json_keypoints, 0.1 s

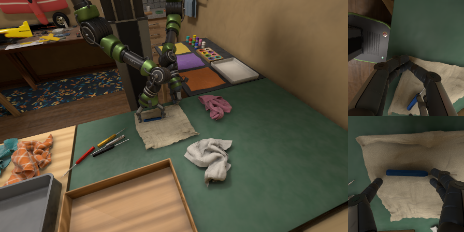R 395 -7 32, 0 0 -100, 0 100 0, 102, tips 0 -60 146, 12 59 147, -12 59 147. L 315 158 25, 9 0 -100, 98 17 9, 0, tips 0 5 146, 12 -2 147, -12 -3 147. Base. Camera 986 -65 600, -68 21 -70, 32 95 -4
{"right": {"points": [395.0, -6.7, 151.9, 394.6, -67.9, 32.0, 394.8, 54.1, 31.8], "thumb": [0.0, -60.0, 145.8], "index": [11.5, 59.1, 146.7], "middle": [-11.5, 59.0, 146.7]}, "left": {"points": [303.7, 158.1, 144.5, 324.4, 159.5, 25.9, 304.8, 156.1, 24.1], "thumb": [0.0, 5.0, 145.6], "index": [11.5, -2.0, 146.9], "middle": [-11.5, -3.5, 147.2]}, "base": [0.0, 0.0, 0.000]}

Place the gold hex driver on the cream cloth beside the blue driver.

{"right": {"points": [399.1, -21.9, 166.3, 400.2, -83.3, 46.5, 397.2, 38.8, 46.2], "thumb": [0.0, -59.9, 145.4], "index": [11.5, 59.2, 146.7], "middle": [-11.5, 59.1, 146.6]}, "left": {"thumb": [0.0, -22.9, 127.4], "index": [11.5, 20.0, 134.1], "middle": [-11.5, 19.3, 134.4]}, "base": [0.0, 0.1, 0.000]}
